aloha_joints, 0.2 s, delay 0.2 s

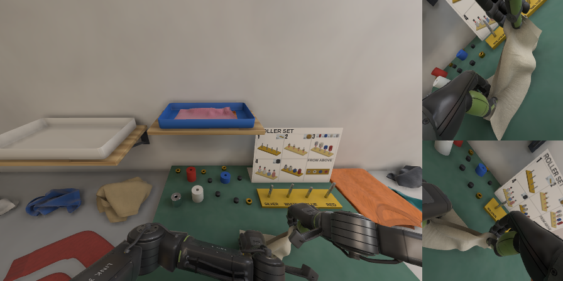R joints 89 79 -109 140 -143 65 -116, 369 -280 107, 1 -14 -99, 99 14 -1, 0, tips 17 44 122, 21 58 126, 4 53 124, -13 49 122, -28 51 109. L joints 52 -6 -94 101 14 -101 92, 334 -147 18, 3 0 -100, -99 11 -3, 0, tips 15 -46 121, 17 -60 125, 3 -58 125, -12 -54 122, -28 -55 109. Torso joints 470. Base. Head 0 32. Camera 111 -1 613, 85 0 -52, 0 -100 0
[0.910, -0.102, -1.633, 1.755, 0.244, -1.764, 1.611, 0.00, 0.015, -0.046, 0.121, 0.017, -0.060, 0.125, 0.003, -0.058, 0.125, -0.012, -0.054, 0.122, -0.028, -0.055, 0.109, 1.559, 1.381, -1.904, 2.451, -2.492, 1.139, -2.018, 0.00, 0.017, 0.044, 0.122, 0.021, 0.058, 0.126, 0.004, 0.053, 0.124, -0.013, 0.049, 0.122, -0.028, 0.051, 0.109, 0.470, 0.000, 0.000, 0.000, 0.003, 0.550]

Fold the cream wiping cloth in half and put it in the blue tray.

[0.919, -0.094, -1.628, 1.778, 0.245, -1.776, 1.603, 0.00, 0.021, -0.078, 0.101, 0.020, -0.035, 0.114, 0.004, -0.045, 0.119, -0.012, -0.053, 0.122, -0.028, -0.055, 0.109, 1.560, 1.381, -1.903, 2.451, -2.492, 1.139, -2.018, 0.00, 0.021, 0.080, 0.099, 0.020, 0.032, 0.113, 0.005, 0.042, 0.118, -0.013, 0.049, 0.122, -0.027, 0.051, 0.109, 0.470, 0.000, 0.000, 0.000, 0.006, 0.551]
